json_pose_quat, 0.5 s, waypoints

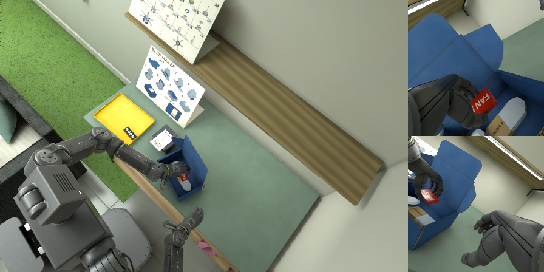R 446 -222 137, 33 19 -93, 94 1 34, 52, tips 12 7 105, 18 71 105, 3 71 105, -10 72 102, -23 74 92. L 541 -31 105, 27 -10 -96, -90 32 -28, 35, tips 13 -15 104, 18 -62 105, 3 -62 105, -11 -62 102, -23 -57 92. Base. Camera 213 -323 1505, 36 25 -90, 76 -64 12
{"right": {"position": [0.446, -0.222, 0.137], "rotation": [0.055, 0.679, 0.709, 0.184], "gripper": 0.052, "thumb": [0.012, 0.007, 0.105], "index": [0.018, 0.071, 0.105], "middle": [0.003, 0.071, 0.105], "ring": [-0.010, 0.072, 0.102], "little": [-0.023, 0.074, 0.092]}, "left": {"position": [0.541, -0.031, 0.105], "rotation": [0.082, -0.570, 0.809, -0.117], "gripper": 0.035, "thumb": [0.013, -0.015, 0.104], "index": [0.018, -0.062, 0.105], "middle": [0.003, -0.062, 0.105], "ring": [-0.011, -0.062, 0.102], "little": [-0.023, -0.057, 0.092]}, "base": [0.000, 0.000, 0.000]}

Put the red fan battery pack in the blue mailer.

{"right": {"rotation": [0.055, 0.678, 0.709, 0.184], "middle": [0.003, 0.072, 0.105]}, "left": {"position": [0.543, -0.038, 0.035], "rotation": [0.001, -0.649, 0.761, 0.002], "gripper": 0.020, "thumb": [0.013, -0.036, 0.099], "index": [0.017, -0.050, 0.103], "middle": [0.003, -0.055, 0.104], "ring": [-0.010, -0.060, 0.102]}}
